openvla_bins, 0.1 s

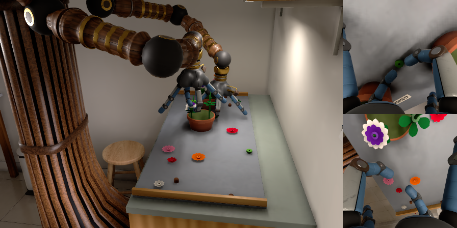R 91 -23 1273, 3 91 41, 28 39 -88, 44, tips 0 -32 163, 144 0 159, 0 32 163, -139 0 164. L 234 -5 1546, -4 91 41, -13 41 -90, 32, tips 0 28 162, 143 0 160, 0 -24 162, -141 0 162. Base. Camera 1511, -3 -91 -41

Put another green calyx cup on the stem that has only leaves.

125 141 114 128 130 129 58 128 128 128 128 128 128 128 128 128 128 128 128 128 128 128 128 128 128 37 128 128 128 128 128 127 128 127 128 127 128 128 128 128 128
